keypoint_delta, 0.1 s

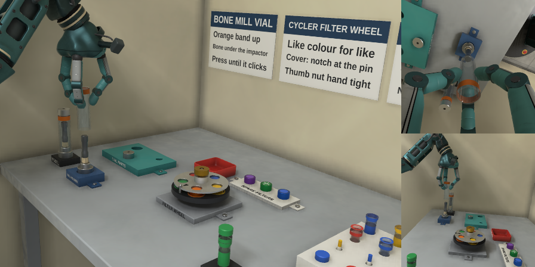R -237 199 890, 0 100 0, -85 0 -53, 20, tips 0 -18 151, 16 9 151, -16 9 151. Camera 1230, 1 28 96, 100 -5 0

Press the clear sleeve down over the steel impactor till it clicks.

R500501500508500505492500495t500532477i460477463m540476463
